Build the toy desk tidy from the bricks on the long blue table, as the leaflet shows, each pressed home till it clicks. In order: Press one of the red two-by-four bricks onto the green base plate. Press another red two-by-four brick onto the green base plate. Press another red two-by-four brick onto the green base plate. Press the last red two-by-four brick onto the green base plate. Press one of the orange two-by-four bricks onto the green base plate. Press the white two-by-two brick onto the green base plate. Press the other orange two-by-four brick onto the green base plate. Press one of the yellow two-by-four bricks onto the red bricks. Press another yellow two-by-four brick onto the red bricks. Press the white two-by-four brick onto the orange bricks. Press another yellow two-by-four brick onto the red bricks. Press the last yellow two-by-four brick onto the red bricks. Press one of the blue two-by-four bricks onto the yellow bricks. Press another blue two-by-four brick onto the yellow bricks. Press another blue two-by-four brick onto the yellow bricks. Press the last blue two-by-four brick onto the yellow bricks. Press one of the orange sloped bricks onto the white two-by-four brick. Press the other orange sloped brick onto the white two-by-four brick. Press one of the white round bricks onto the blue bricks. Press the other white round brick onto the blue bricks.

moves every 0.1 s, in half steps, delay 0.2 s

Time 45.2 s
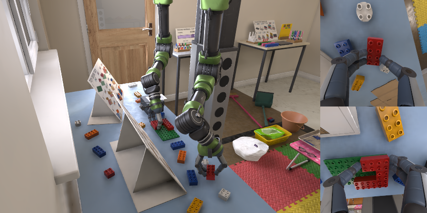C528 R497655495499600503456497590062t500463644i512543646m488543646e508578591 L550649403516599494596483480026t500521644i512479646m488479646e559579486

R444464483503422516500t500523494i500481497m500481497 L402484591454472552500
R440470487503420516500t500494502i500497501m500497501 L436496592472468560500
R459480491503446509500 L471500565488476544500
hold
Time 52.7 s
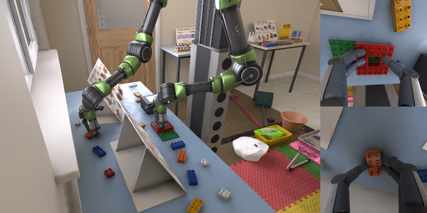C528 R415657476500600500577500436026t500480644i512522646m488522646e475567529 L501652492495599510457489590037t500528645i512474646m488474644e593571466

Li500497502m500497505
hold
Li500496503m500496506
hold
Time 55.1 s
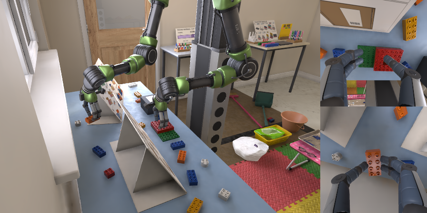C528 R420632479500600499577500436026t500479644i512522646m488522646e483574539 L502641474497600505457494590046t500532645i512468646m488469647e591570482

R584544541 L505500460
R556544527
R529528516 L501500496
R511512507
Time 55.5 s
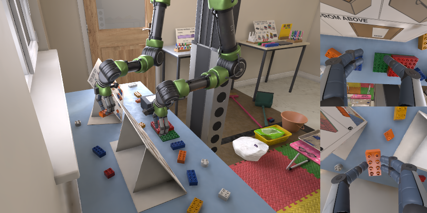C528 R436631486500600500577500436026t500479644i512522646m488522646e493578550 L502641460500600501457499590046t500532645i512468646m488469647e583573488

hold
hold
hold
hold
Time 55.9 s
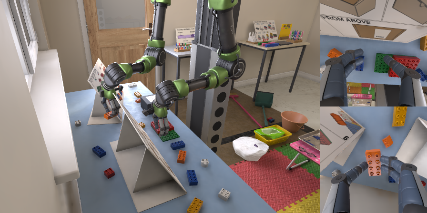C528 R439635488500600500577500436026t500479644i512522646m488522646e494579552 L502641459500600500457500590046t500532645i512468646m488469647e582573488

hold
R503500501
R504500501
hold
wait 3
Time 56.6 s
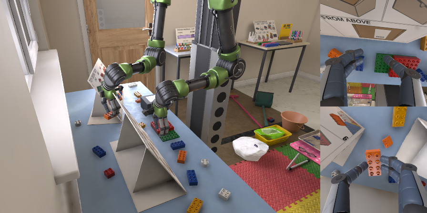C528 R440635488500600500577500436026t500479644i512522646m488522646e494579552 L502641459500600500457500590046t500532645i512468646m488469647e582573488

B494501500
B483504500
B470508500
B459510500
B449512500
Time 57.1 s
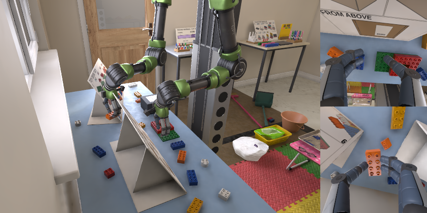C528 R443635489501600500577499436026t500479644i512522646m488522646e497579553 L506642460501600500457500590046t500532645i512468646m488469647e585573489

B441514500
B437516500
B435517500
B435516500
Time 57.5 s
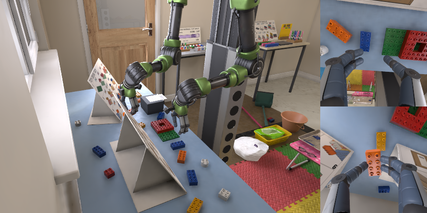C528 R466635494500600500577500436026t500479644i512522646m488522646e517579558 L529641465500600500457500590046t500532645i512468646m488469647e606573493

B437515500
B442514500
B449513500
B458510500
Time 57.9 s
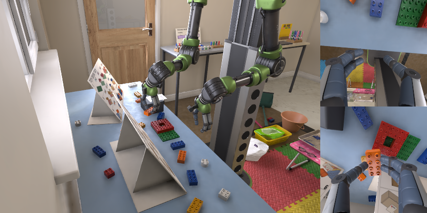C528 R492635499500600500577500436026t500479644i512522646m488522646e544579562 L555641470500600500457500590046t500532645i512468646m488469647e632573498

B469507500
B482504500
hold
hold
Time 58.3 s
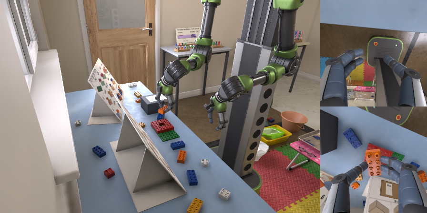C528 R509634502500600500577500436026t500479644i512522646m488522646e562579566 L572641474500600500457500590046t500532645i512468646m488469647e650573502

hold
hold
hold
hold
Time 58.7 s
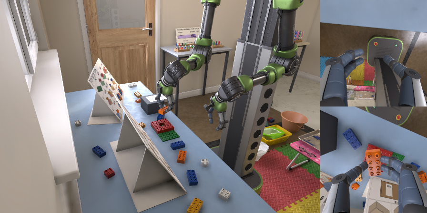C528 R508635502500600500577500436026t500479644i512522646m488522646e564579567 L571642473500600500457500590046t500532645i512468646m488469647e652573503

R502506482500480500500
R498516463500458500500
R496528440499434498500
R497532429499420498500
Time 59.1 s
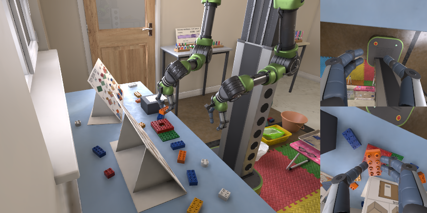C528 R509635501500600500580500440026t500479644i512522646m488522646e564579567 L572641474500600500457500590046t500532645i512468646m488469647e652573503

R497534423499412498500
R498534420497410499500
R498534420497408499500
R496534421497410499500
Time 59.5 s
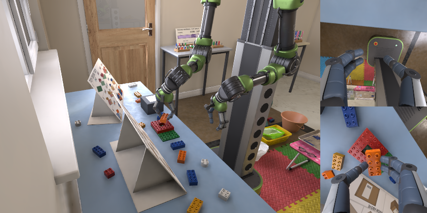C528 R508641489502600501598498481026t500479644i512522646m488522646e563578563 L571642473500600500457500590046t500532645i512468646m488469647e652573503

R498530431497420499500
R497526442496436499500
R499528466496460499500
R497532486
